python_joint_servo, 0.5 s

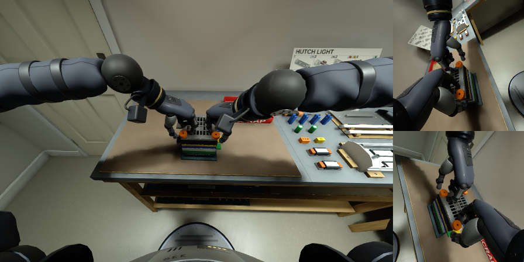R joints 123 44 -104 135 81 -59 61, 397 -62 152, 1 0 -100, 80 60 1, 21, tips 15 22 124, 15 72 125, 6 44 74, -10 40 66, -22 39 59. L joints 109 45 -94 123 104 -54 5, 402 42 151, 0 1 -100, -28 96 1, 21, tips 16 -22 124, 15 -72 125, 6 -44 74, -10 -41 66, -21 -39 59. Torso joints 616. Base. Head 0 48. Camera 128 0 466, 67 0 -74, 0 -100 0
right.servo_j([2.141, 0.774, -1.811, 2.360, 1.408, -1.033, 1.056])
right.gripper.move(0.021)
right.move_thumb(0.015, 0.022, 0.124)
right.move_index(0.015, 0.072, 0.125)
right.move_middle(0.006, 0.044, 0.074)
right.move_ring(-0.010, 0.040, 0.066)
right.move_little(-0.022, 0.039, 0.059)
left.servo_j([1.908, 0.785, -1.640, 2.148, 1.812, -0.945, 0.085])
left.gripper.move(0.021)
left.move_thumb(0.016, -0.022, 0.124)
left.move_index(0.015, -0.072, 0.125)
left.move_middle(0.006, -0.044, 0.074)
left.move_ring(-0.010, -0.041, 0.066)
left.move_little(-0.021, -0.039, 0.059)
torso.move(0.616)
base.move(0.000, 0.000, 0.000)
head.move(-0.002, 0.837)

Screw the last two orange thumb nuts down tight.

right.servo_j([1.768, 0.839, -1.493, 2.107, 1.937, -1.060, -0.234])
right.gripper.move(0.022)
right.move_little(-0.021, 0.039, 0.059)
left.servo_j([2.149, 0.628, -1.799, 2.324, 1.360, -1.156, 1.364])
left.move_little(-0.021, -0.039, 0.060)
head.move(-0.003, 0.837)
